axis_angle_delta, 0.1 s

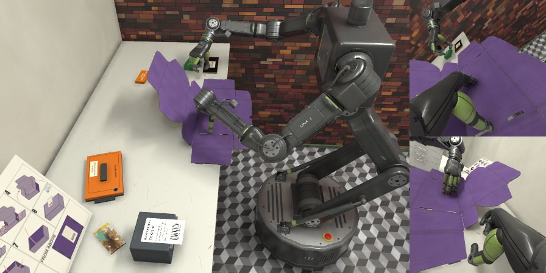R 567 -254 862, -1 29 -96, 50 83 24, 30, tips 16 16 107, 16 78 107, 6 44 74, -10 40 66, -22 39 59. L 491 45 815, 1 -3 -100, -2 100 -3, 96, tips 16 12 123, 21 -105 125, 3 -108 125, -13 -107 122, -28 -104 102. Base. Camera 379 1098 1711, 10 -73 -68, -99 -11 -2

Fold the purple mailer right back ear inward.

right position: 3.2 0.4 -2.9; rotation: -0.58 0.80 -0.16 3.1; gripper: 3.0; thumb: 0.0 0.0 0.0; index: 0.1 0.0 0.0; middle: 0.0 0.0 0.1; ring: 0.0 0.0 0.0; little: 0.1 0.0 0.0
left position: -0.1 0.1 -1.3; rotation: 0.88 0.46 0.15 1.7; thumb: 0.1 -0.4 0.1; index: 0.0 -0.2 0.0; middle: -0.2 -0.1 0.1; ring: 0.0 0.0 0.0; little: 0.0 0.0 0.0
base: 0.0 0.0 0.0
